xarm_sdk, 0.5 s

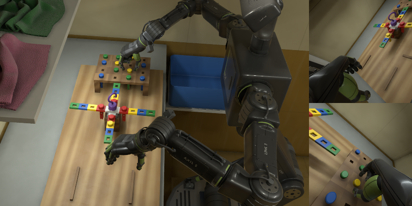R 478 -266 109, 0 0 -100, 100 0 0, 22, tips 15 21 124, 15 73 126, 6 43 74, -10 41 66, -21 39 60. L 437 354 231, 0 2 -100, -90 44 1, 66, tips 15 -6 124, 21 -87 125, 4 -87 125, -13 -87 121, -27 -87 110. Base. Camera 388 1103 1161, -2 -74 -67, -100 -3 6
right.set_servo_cartesian([477.8, -266.4, 108.8, 179.8, 0.0, 90.3])
right.set_gripper_position(192)
right.move_thumb(15.0, 21.4, 124.1)
right.move_index(14.7, 72.8, 125.6)
right.move_middle(6.4, 43.3, 74.0)
right.move_ring(-9.7, 40.6, 65.7)
right.move_little(-21.5, 38.7, 59.6)
left.set_servo_cartesian([437.0, 354.2, 230.8, 179.6, 0.9, -115.8])
left.set_gripper_position(583)
left.move_thumb(14.6, -6.5, 124.0)
left.move_index(21.4, -87.2, 125.2)
left.move_middle(3.8, -87.4, 124.9)
left.move_ring(-12.9, -86.7, 121.5)
left.move_little(-26.9, -87.0, 109.8)
base.move(0.0, 0.0, 0.0)

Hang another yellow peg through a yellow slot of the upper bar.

right.set_servo_cartesian([478.2, -265.2, 103.9, 179.8, 0.0, 90.3])
right.set_gripper_position(111)
right.move_thumb(15.1, 27.1, 125.1)
right.move_index(15.8, 62.9, 125.7)
right.move_middle(6.4, 43.5, 73.9)
right.move_little(-20.9, 39.4, 60.0)
left.set_servo_cartesian([437.0, 354.2, 230.7, 179.7, 0.9, -115.9])
left.set_gripper_position(584)
left.move_thumb(15.2, -6.0, 124.6)
left.move_index(21.4, -87.1, 125.2)
left.move_middle(3.8, -87.3, 125.0)
left.move_ring(-12.9, -86.9, 121.5)
left.move_little(-27.2, -89.7, 108.8)
